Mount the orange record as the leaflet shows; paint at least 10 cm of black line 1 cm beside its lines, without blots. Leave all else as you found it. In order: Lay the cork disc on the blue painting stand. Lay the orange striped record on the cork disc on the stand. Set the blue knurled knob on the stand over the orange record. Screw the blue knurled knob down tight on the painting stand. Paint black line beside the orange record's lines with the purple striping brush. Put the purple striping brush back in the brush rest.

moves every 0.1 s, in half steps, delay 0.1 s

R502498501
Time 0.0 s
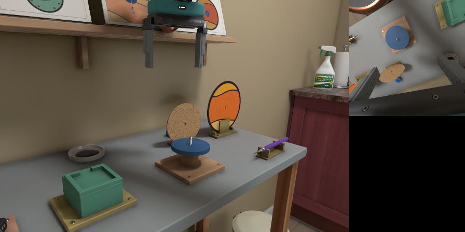C515 R501508383500600500411500454110

R503498499502504501500
R506498496507510504494
R510500494514518507500
R515500492522526510493
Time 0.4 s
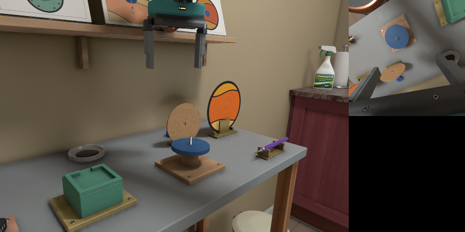C515 R502508383498600504409500459104

R516500491525530512500
R517502493527532515496
R516500491528532514500
R517500492527532513496
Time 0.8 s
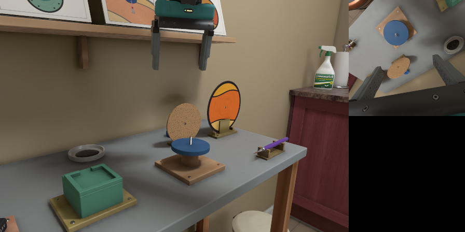C515 R504509382493597521403498477095

R516500490526532513500
R518500493527534514496
R517498491528534514500
R519500492528532514496
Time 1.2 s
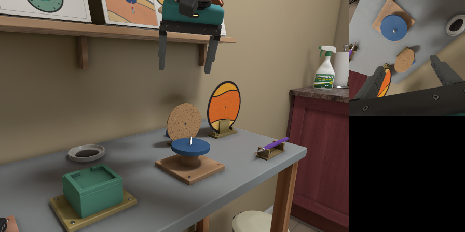C515 R507509381492593537400493495087

R518498490527532512500
R519500492527532513496
R518498491527534514500
R520498491527532514496
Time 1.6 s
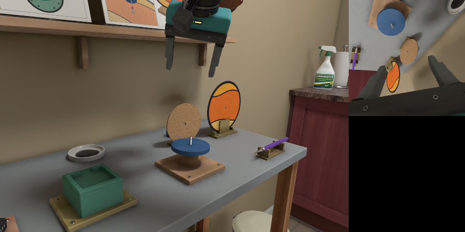C515 R510509379494583556403483515079

R519498489526532514500
R520500490527532512495
R521500490526534512500
R521498491527534513496
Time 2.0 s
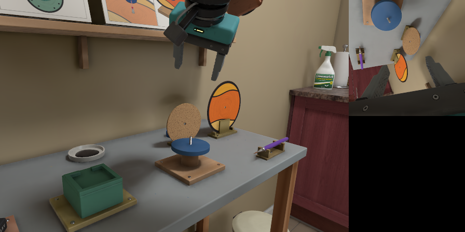C515 R513509378500572569409471531070

R522498488526534513500
R521498487527532512496
R522498487526532512500
R522498488526534512500
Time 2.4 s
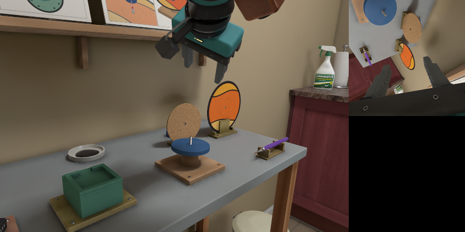C515 R517509376510560579420458543062

R520498489523530511500
R516498490520526508500
R512498492515516507500
R507498494507508503497
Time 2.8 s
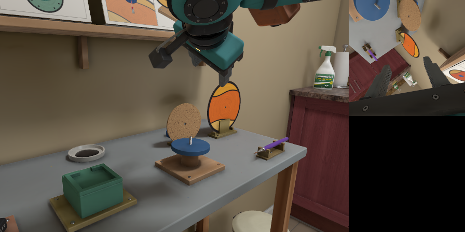C515 R520509374521550584431447549062

hold
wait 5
R504496500
hold
hold
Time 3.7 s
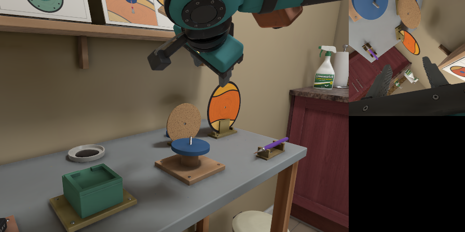C515 R520509374521549584431446549059

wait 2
E507501
E527503
E556507
E588511
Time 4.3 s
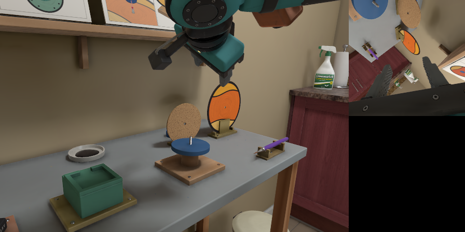C515 R520509374521549584431446549059

E618515
E643518
E659521
E667522
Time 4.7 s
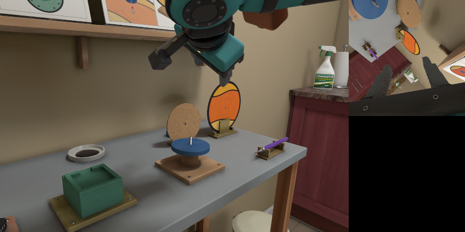C515 R520509374521549584431446549059

E665521
E655520
E636517
E609514
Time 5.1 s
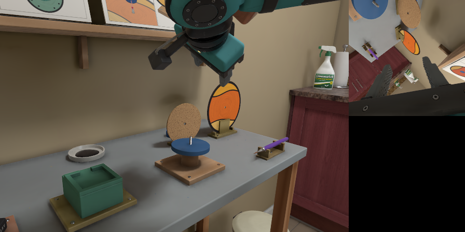C515 R520509374521549584431446549059

E576510
hold
hold
hold
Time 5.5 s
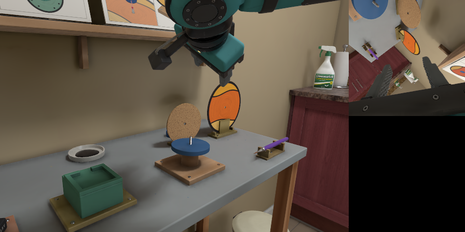C515 R520509374521549584431446549059

hold
hold
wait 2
E495501
E476506
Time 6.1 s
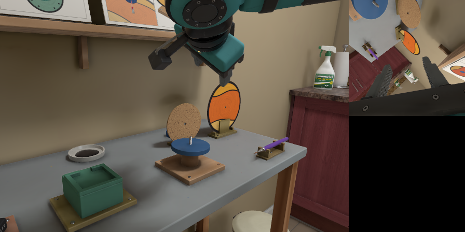C515 R520509374521549584431446549059

E445514
E410523
E380531
E361536
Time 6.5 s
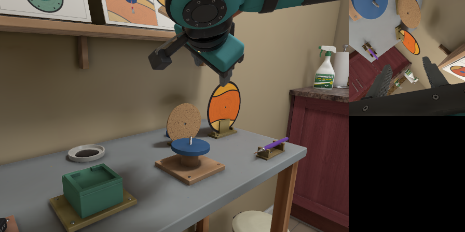C515 R520509374521549584431446549059

E356537
E366535
E389529
E425520
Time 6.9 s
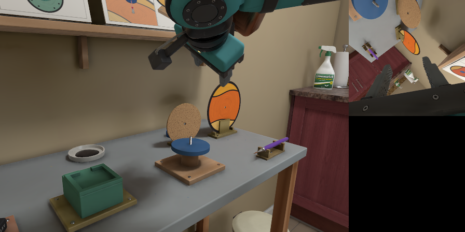C515 R520509374521549584431446549059

hold
hold
hold
hold
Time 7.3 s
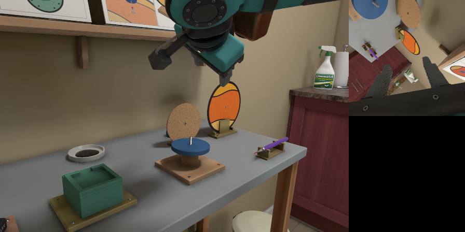C515 R520509374521549584431446549059

hold
hold
R500498500500502500495
R492510512497506494500
R480522525494510489491
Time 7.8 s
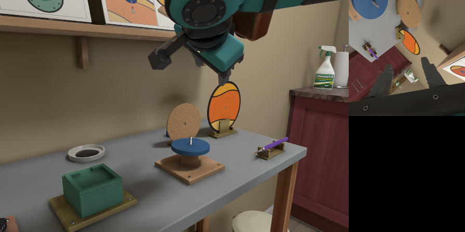C515 R520509374522550584432447550054

R465540541489516479500
R453552552489520474492
R446558560486522470500
R445560561487524469495
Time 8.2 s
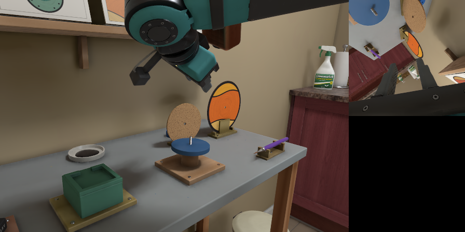C515 R512518383539551577431461561037

R445556561486524469500
R447558560486524468500
R447556561487524469500
R448556562486524470500
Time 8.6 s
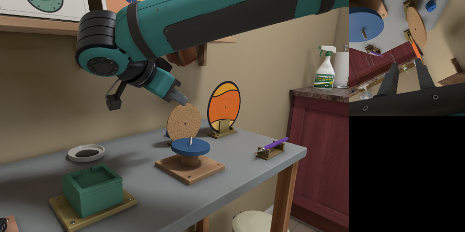C515 R502529394559548565435480574032

R446556561487524470500
R449554559486522470497
R470544548491516478497
R496528535495510487500
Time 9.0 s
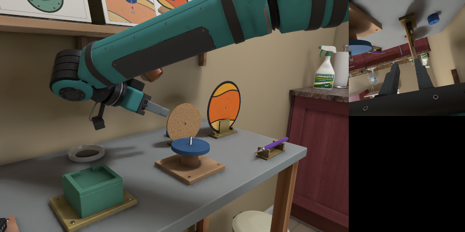C515 R493538404574541553443496582029

R510512517
R508502507
hold
hold
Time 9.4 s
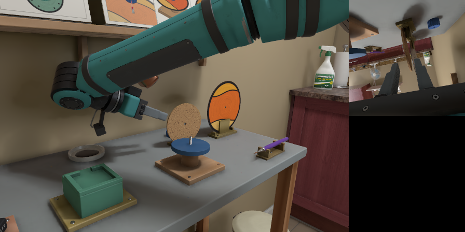C515 R493541408577539550446500584029

hold
R513502505500500500495
R521508512500500500491
R528512517
R528512515500500500496
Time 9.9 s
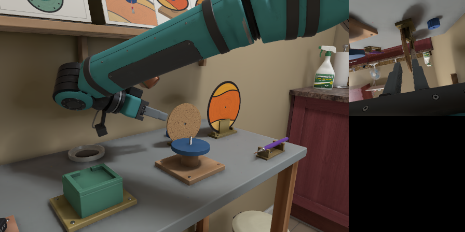C515 R495542409577539550446500584020

R528510515
R527508514
R518504509
hold
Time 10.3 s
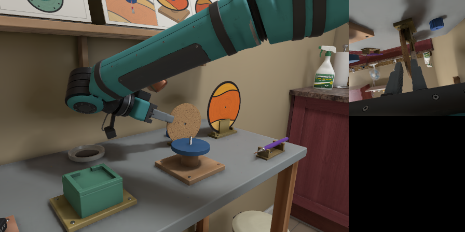C515 R499544412577539550446500584016

hold
R503498499499500502484
hold
hold
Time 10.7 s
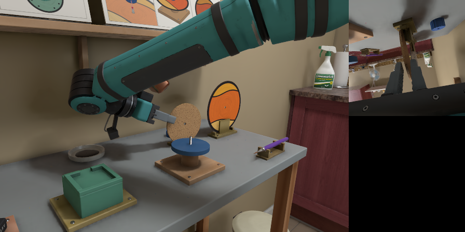C515 R500545412577539550446500584003

hold
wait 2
R506486496500500500500
R512476490499498497500
R520464482497490492500
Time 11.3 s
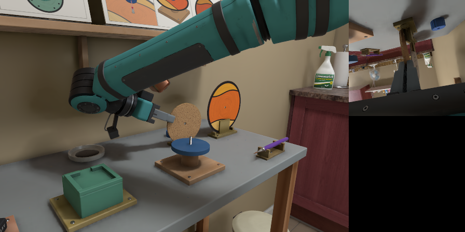C515 R500543412577539550445500584003

R525462475493482484500
R526468472491474479500
R524480471489468475500
R521488475488466474500
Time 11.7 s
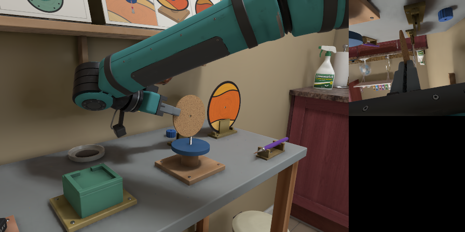C515 R504538408574534557437509577003

R521490475488466473500
R520490475487466471500
R520490475487466472500
R519492474489468472500
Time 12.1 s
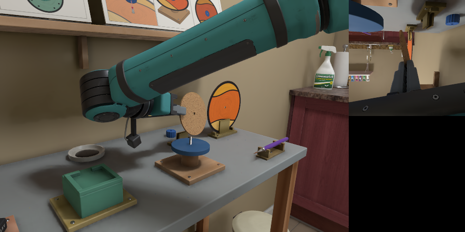C515 R508537403565526572424529558003

R519492474490468471500
R517492472490468469500
R516492471490468471500
R515494472491468470500
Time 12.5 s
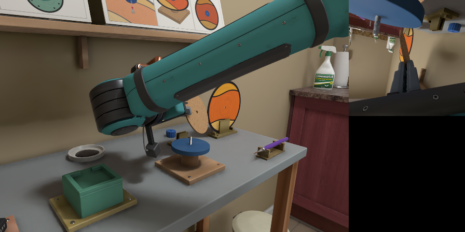C515 R510536398554520582421547540003

R514496471492468470500
R513496471492468468500
R513496470491470469500
R514496471492470469500
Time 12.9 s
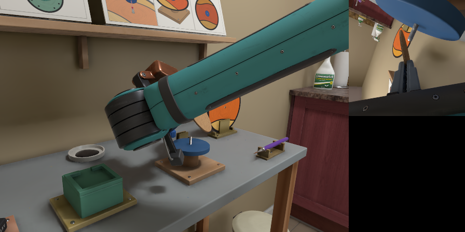C515 R512535393540515590427564522003

R511498469495470467500
R509498469496470467500
R507500468498472464500
R508502468498472464500
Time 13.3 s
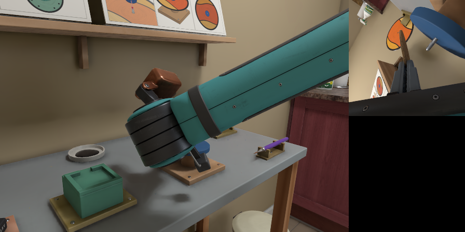C515 R514535387525511596439579507003

R505502468499472464500
R505504466502472465500
R502504465502474465500
R502506465504474464500
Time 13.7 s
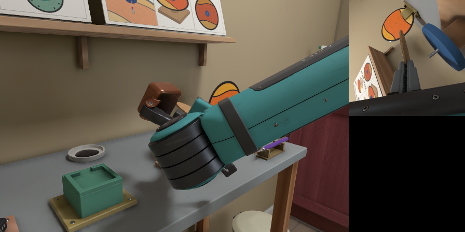C515 R514536381510506599458591499003

R501504465503474464500
R503506466504472463500
R501506466503472465500
R501506464503474465500
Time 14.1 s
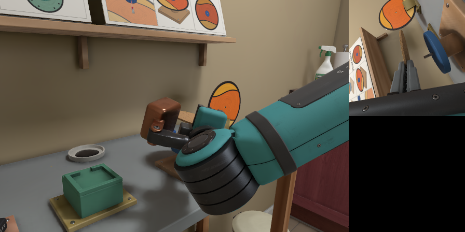C515 R514538375495503600481598496003

R500508465503476465500
R501514472502480473500
R501520482501486482500
R501516492501492492500
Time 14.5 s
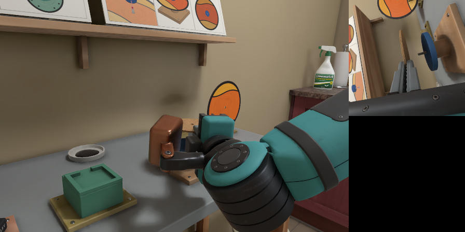C515 R514541370482503598499600496003

hold
R502500498
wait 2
R502500498
R500504500
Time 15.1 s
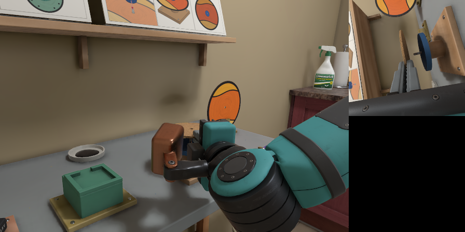C515 R514542370481503598501600497003

R500508500
R500512500
R502512500
R502512500
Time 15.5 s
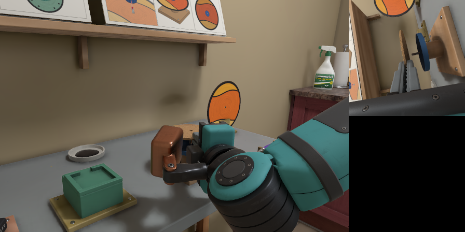C515 R513544370481503598501600497003

R502510500
R500510498
R500510498
R500512498
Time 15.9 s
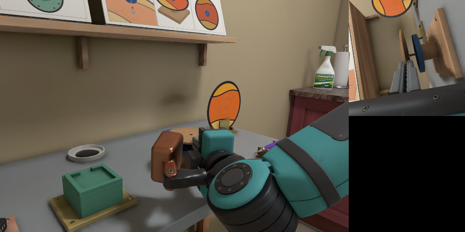C515 R513546370481503598501600497003

R502512498
R502512498
R502510498
R502510500
